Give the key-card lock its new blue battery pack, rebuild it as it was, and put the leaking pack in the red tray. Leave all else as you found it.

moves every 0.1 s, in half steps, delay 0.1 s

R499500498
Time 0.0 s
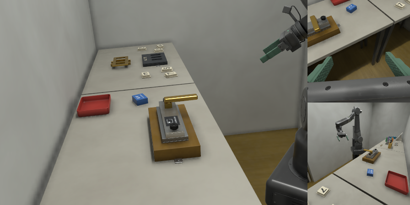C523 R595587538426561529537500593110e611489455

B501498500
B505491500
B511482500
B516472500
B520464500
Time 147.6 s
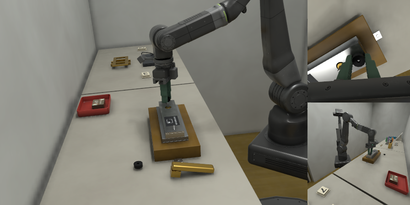C523 R504617523500600500537500593024e588519523

hold
hold
R503500501500532500500
R503500501500566500500
R503500501500588500500
R503500501500602500500
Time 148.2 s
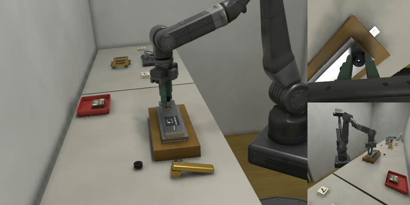C523 R505617523500600500572500569024e588519523

R503500501500606500500
R503500501500608500500
R503500501500608500500
R501500502500608500500
R501500502500608500500
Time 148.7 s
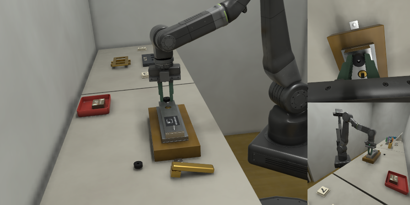C523 R505617523500600500597500474024e589519524

R500500500500608500500
R500500500500608500500
R500500500500608500500
R500500500500608500500
R501500502500608500500
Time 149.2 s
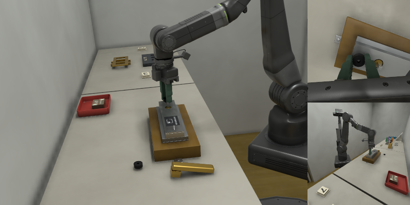C523 R505617523500600500528500404024e589519523

R501500502500608500500
R501500502500608500500
R501500502500606500500
R501500502500606500500
R501500502500608500500
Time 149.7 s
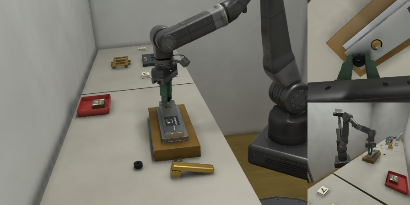C523 R505617523500600500433500426024e589519523

R501500502500608500500
R501500502500608500500
R501500502500608500500
R501500502500608500500
R502500503500608500500
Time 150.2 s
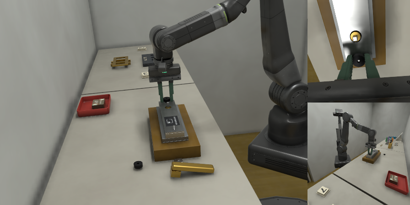C523 R505617523500600500402500519024e588519523

R502500503500608500500
R502500503500606500500
R502500503500594500500
R502500503500576500511
R502500503500544500500
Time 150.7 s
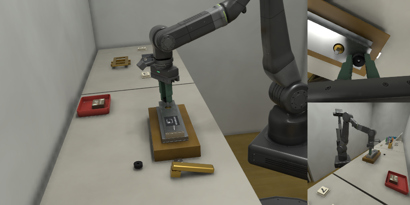C523 R504617523500600500455501589024e588519523

R502500503500516500500
hold
R503500501
R502498499
R502498499500494500500
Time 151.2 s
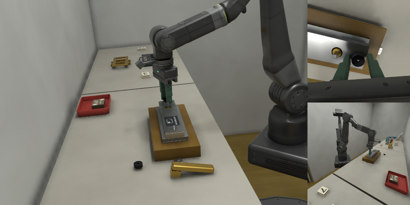C523 R505617523500600500461501592035e588519523

R501498502500468500500
R501500502500436500500
R503500501500412500500
R503498501500398500500
R501498502500392500500
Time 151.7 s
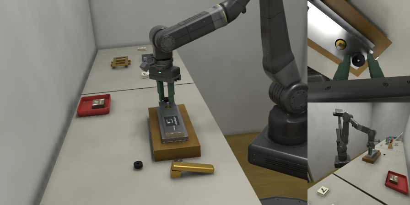C523 R505617523501600500414500551035e588519523

R501498502500392500500
R503500501498392501500
R503500501498392501500
R501498502500392500500
R501498502500392500500
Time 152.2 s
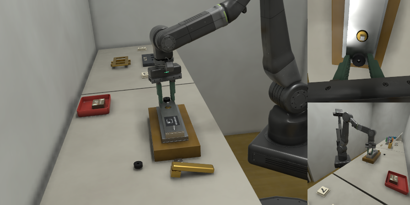C523 R505617523500600500412500453035e588519523

R503498501500392500500
R503498501500392500500
R502498499500392500500
R500500500500392500500
R501500502500390500500
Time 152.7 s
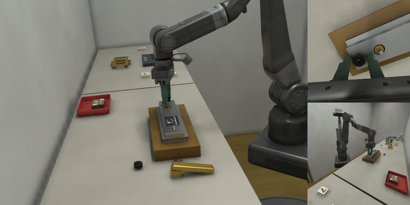C523 R505617523500600500495500400035e588519523

R501498502500390500500
R503498501500392500500
R503500501500392500500
R501500502500392500500
R501498502500392500500
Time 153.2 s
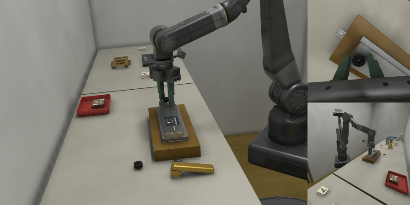C523 R505617523500600500584500445035e588519523

R503498501500392500500
R503498501500394500500
R501500502500406500500
R501500502498422501500
R503498501498454501500
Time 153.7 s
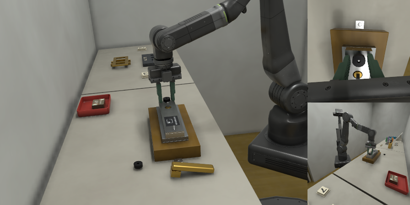C523 R504617523500600500594500533035e588519523

R503498501
hold
R500500500500500500465
hold
R503498501
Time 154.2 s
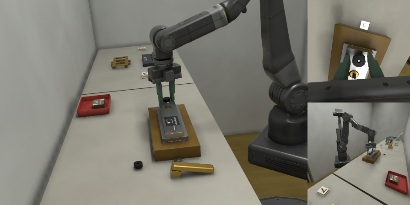C523 R504617523500600500592500540034e588519523

hold
hold
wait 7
R503496501500532500500
R503496501500568500500
R502496499500590500500
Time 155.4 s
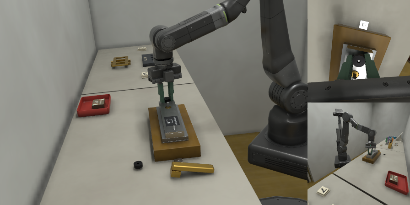C523 R505617523500600500597500523024e588519523

R502496499500602500500
R502496499500606500500
R502496499500608500500
R503496501500608500500
R503496501500608500500
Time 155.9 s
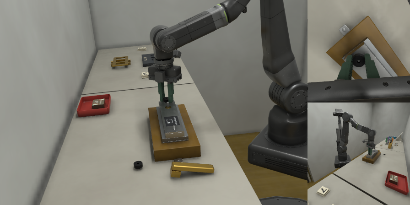C523 R505617523500600500574500432024e589519523

R503496501500610500500
R500496500500610500500
R501496502500608500500
R501496502500608500500
R501496502500608500500
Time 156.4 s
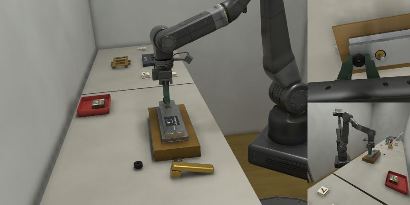C523 R505617523500600500480500402024e589519523

R501496502500608500500
R501496502500610500500
R501496502500610500500
R501496502500608500500
R501496502500608500500
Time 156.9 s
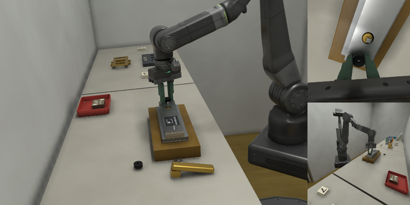C523 R505617523500600500405500467024e588519523

R503496501500608500500
R503496501500608500500
R503496501500610500500
R503496501500608500500
R503496501500594500500
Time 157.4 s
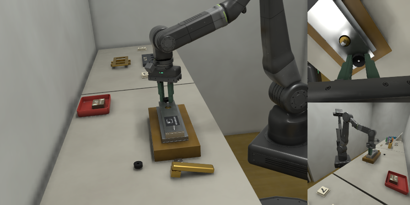C523 R505617523500600500424500565024e588519523

R503496501500576500511
R503496501500546500500
hold
R503498501
R501500502500494500500
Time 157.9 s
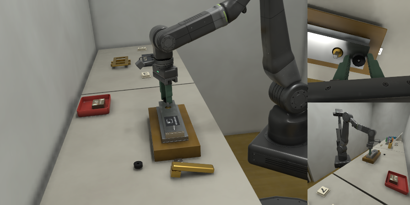C523 R505617523500600500461500592035e588519523

R501500502500468500500
R503500501500436500500
R503498501500412500500
R503498501500398500500
R501498502500394500500
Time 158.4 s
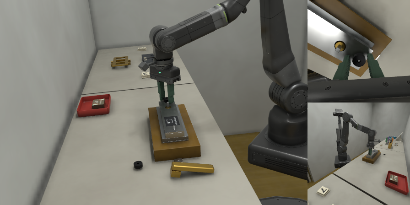C523 R505617523500600500420500560035e588519523

R501500502500392500500
R501500502500392500500
R503498501500392500500
R503498501500392500500
R503498501500392500500
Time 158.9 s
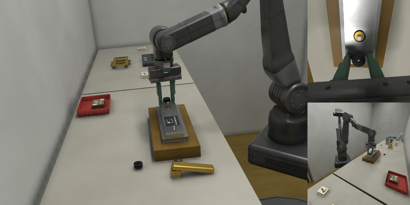C523 R505617523500600501407500462035e588519523

R501500502499390498500
R501500502499390498500
R501498502500392500500
R503498501500392500500
R503498501500392500500
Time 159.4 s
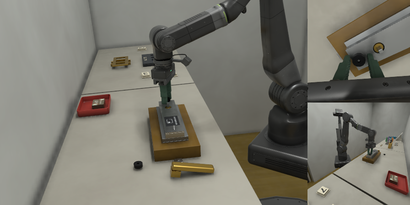C523 R505617523500600500486500401035e588519523

R500500500500392500500
R500498500500392500500
R503498501500392500500
R503498501498392501500
R503500501498392501500
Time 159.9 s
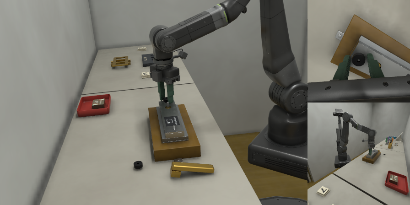C523 R505617523500600500577500437035e589519523

R501500502500392500500
R501498502500394500500
R501498502500404500500
R503498501500422500500
R503498501500456500500
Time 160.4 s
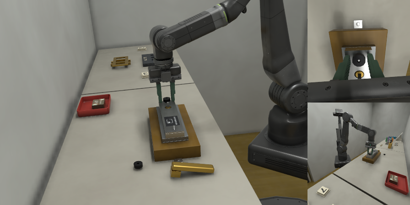C523 R505617523500600500596500527035e588519523

hold
R501500502501498502500
R501500502501500502465
hold
R503498501
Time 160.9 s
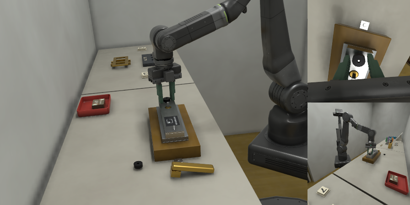C523 R505617523500600500592500539035e589519523

hold
hold
hold
hold
hold
R503498501500530500500
